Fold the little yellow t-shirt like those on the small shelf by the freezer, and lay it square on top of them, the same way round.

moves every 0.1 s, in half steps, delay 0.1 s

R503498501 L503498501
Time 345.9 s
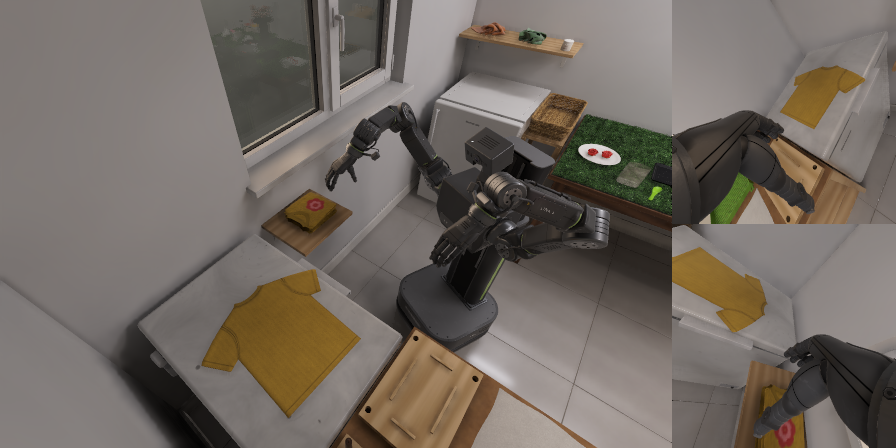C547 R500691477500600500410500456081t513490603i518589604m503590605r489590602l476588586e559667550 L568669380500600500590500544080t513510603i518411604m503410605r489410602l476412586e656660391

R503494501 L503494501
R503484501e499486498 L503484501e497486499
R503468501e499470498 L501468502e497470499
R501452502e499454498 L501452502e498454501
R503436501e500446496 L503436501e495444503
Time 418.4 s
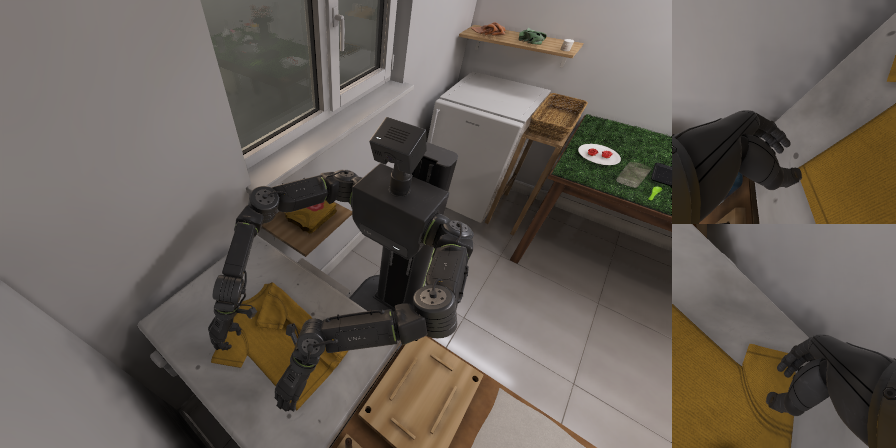C547 R415737353513598516439521424030t513518604i518561606m504561606r489561602l476563592e438678440 L463732315500600501563499578030t513482605i517439605m504439605r490438602l476437592e554675344

hold
hold
hold
hold
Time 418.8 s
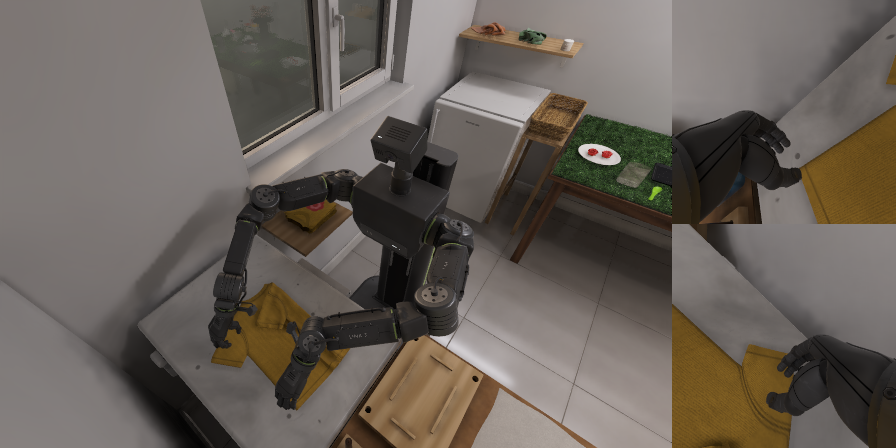C547 R416736354513598516439520424030t513518604i518561606m504561606r489561602l476563592e437677439 L464731316500600500563500578030t513482605i517439605m504439605r490438602l476437592e554675343

hold
hold
hold
R497502499498500501500t500504501i500494500m500494500r500494500l500495500 L504504503t500495500i500504500m500505500r499505500l500505500
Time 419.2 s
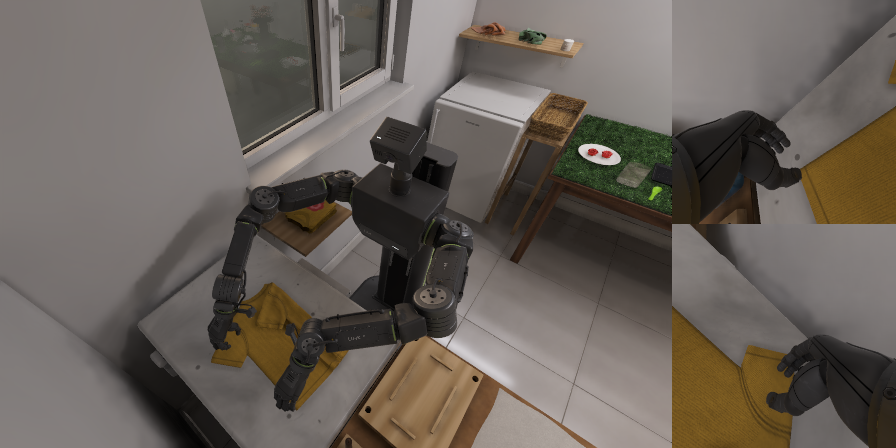C547 R416736354513598516439521424030t513518604i518561606m504561606r489561602l476563592e437678439 L464732315500600500562500578030t513482605i517439605m504439605r490438602l476437592e553675343

R492506493496502505500 L501510502500502500500
R486510487492502506500t500504500 L502518504i500504500r500505500
R483510484490504507500t500503499i500497499m500498499 L503520505500504500500t500496499i500501500m500501500
R478512484489504508500t500502500i500500499 L506524506500504500500t501489497i500505499m500502499
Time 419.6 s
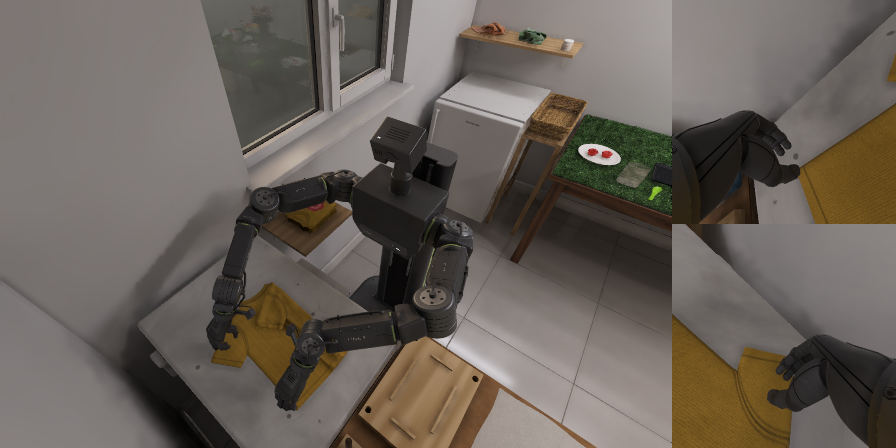C547 R414737352511598514438518424021t513522605i518555606m504555606r489556602l476558592e438678438 L464733315500600500563500578021t513477605i517443605m504444605r489443602l476442592e553676343

R474514482490506510500 L505526504500506500500t500499500i500501500m500501500
R474516480488506511500i500501500 L505528504t500495499i500503500m500502500
R475516479488506511500 L505528504500506500500t499506502i500499501m500500501
R476516481488504511500 L505528504t500504501
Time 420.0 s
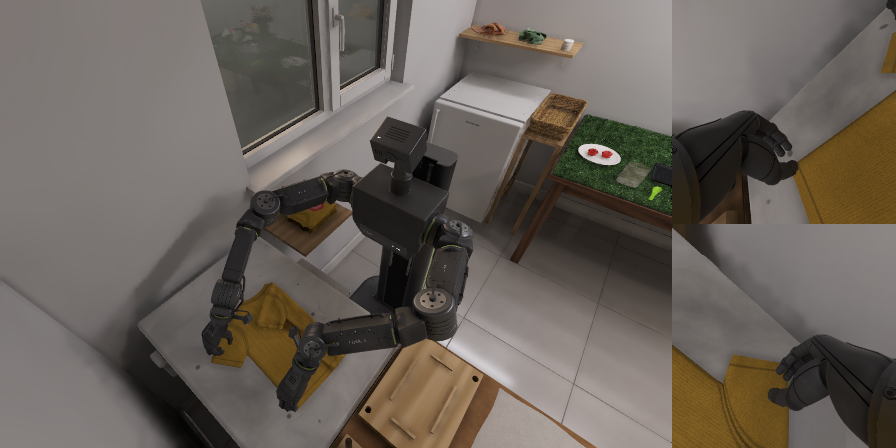C547 R410740349506599508435510425019t513523605i518555605m504555605r489555602l476558592e438680437 L464738316500600500565500576013t513472604i517446605m504446605r490444602l476442592e554678342

R477514483490504510500 L503526505500504500500
R479512486489504508500 L505522504498504501500t500502500
R483510489490504507500 L504518503
R489510492 L504516503
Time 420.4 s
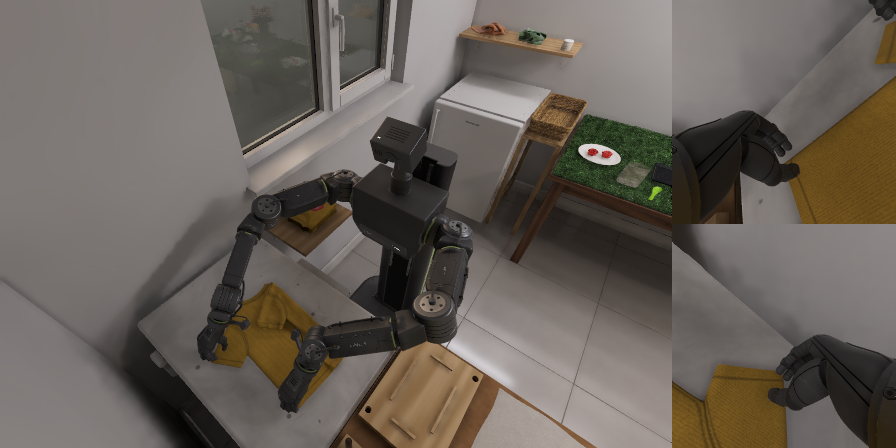C547 R405742346501600502433502426019t513523605i518555605m504555605r489555602l476558592e439683435 L464742316500600500567500574019t513476605i517445606m504445606r490444602l476442592e554680341

R495512496 L502516504
R500516500 L502518504
R503520501 L501520502
R502520504 L503518501
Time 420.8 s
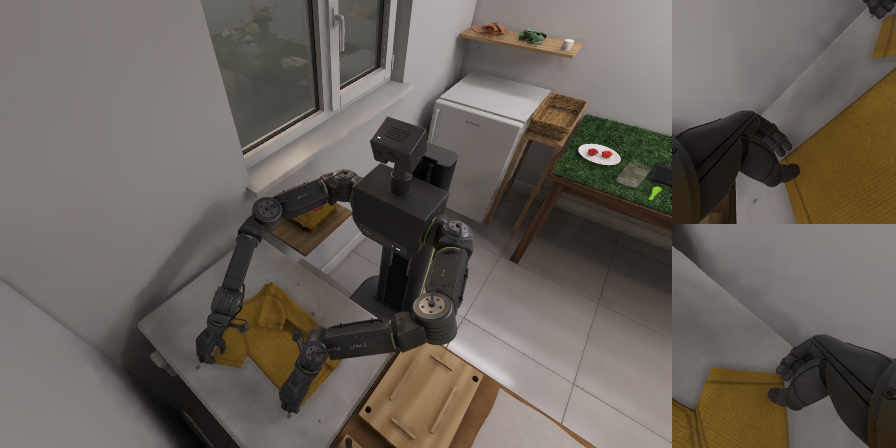C547 R404745345500600500432500426019t513523605i518555605m504555605r489555602l476558592e439685434 L464745317500600500567500574019t513476605i517445606m504445606r490444602l476442592e554681341

R502516504 L503516501
R502510504
Rt500502500i500498501m500499501r500498500l501498500 Lt500499500i500502500m500501500r500503500l501503500
Rt500508498i500497500m500499500r500495500l501494500 L502502504t500494499i500504499m500502499r500507500l501508500
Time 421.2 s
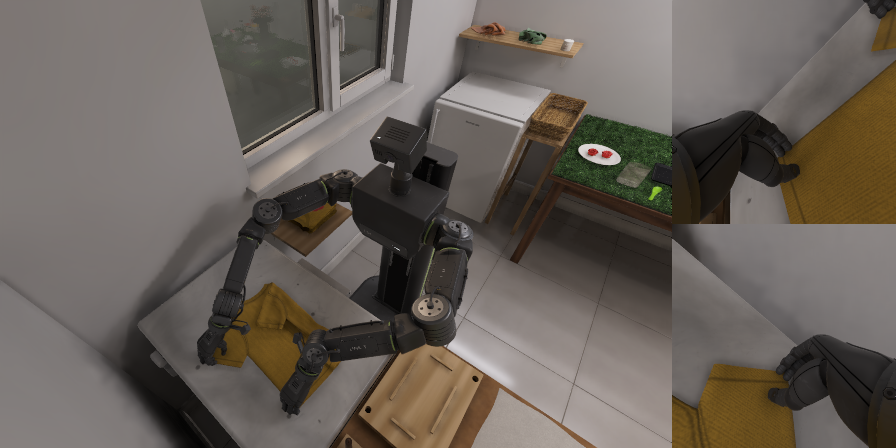C547 R404747345500600500432500426019t513523605i518555605m504555605r489555602l476558592e439686434 L464747316500600500567500574019t513476605i517445606m504445606r490444602l476442592e554683341

R504502503t501517495i500493498m500496499r500495500 L505502504t501488497i500507498m500504499
R504502503t502525490i499487495m500493497r500495500l500495500 Lt502479492i500511496m500506497r500505500l500505500
Rt503524489i499487495m500493497 L505500504t503475488i499514495m500508497e496496502
R505498504m500494498l500498500 L505498504t502480490r500502500l500501500
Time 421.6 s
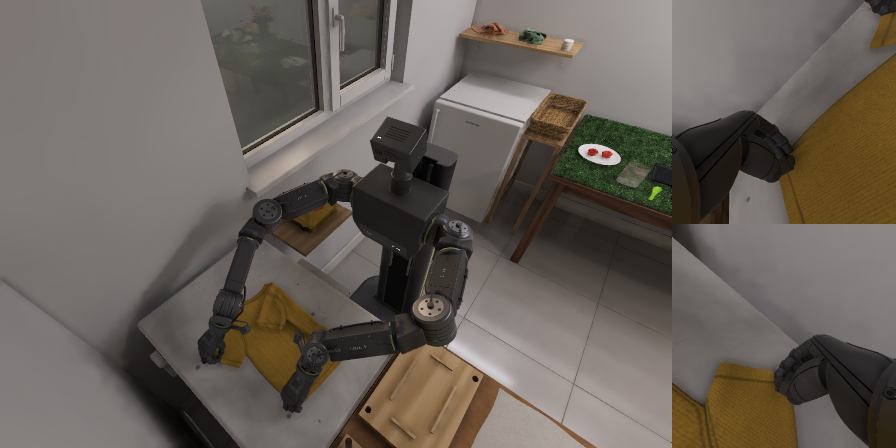C547 R404748345500600500432500426000t513541600i517547603m504549603r489550602l477551592e439686434 L465748317500600500567500574000t514464601i518452604m504450604r490451602l477450592e554683341

Ri500490496r500498500l500498500 L506498506i499512495l500501500
R503498505t503512493i500488495m500496499r500498500l500498500 L506498506i500513495m500505499r500502500l500502500
Rt500488506i501503502m500503503r500497500 L506498506t503482490i500515494r500502500l500503500
R505500504t500491506i500500502m500500503r500494500l500495500 Lm500506498r500502500
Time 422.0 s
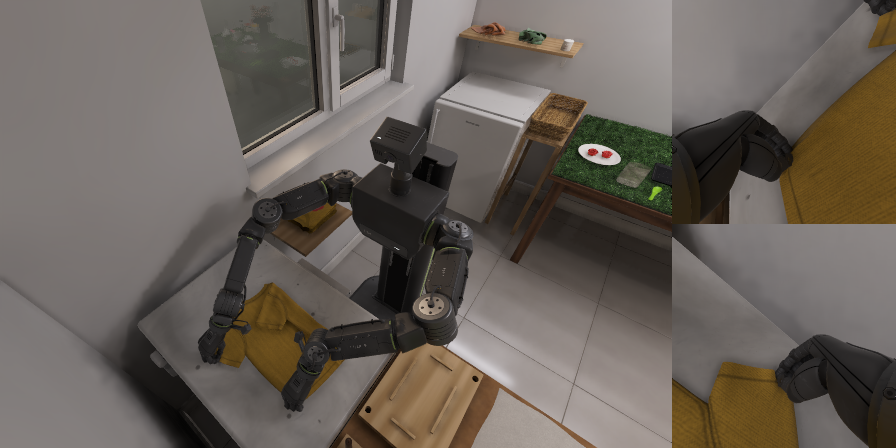C547 R405748345500600500432500426000t513544599i518548604m503546603r489547603l477549592e439686434 L465748317500600500567500574000t513462601i517451604m503452604r490453603l477452592e554682341

Rt500493505i500499501m500499502r500494500 L505500504t503481490r500502500
Rt500500502i500496501m500496501r500494499l500495500 L505500504l500501500
Rt500503501i500495500m500495500r500495499l500495500 Li501516494m501506498l500501500
Rt500505500i500494500m500495500l500495500 Lt504481490r500501500
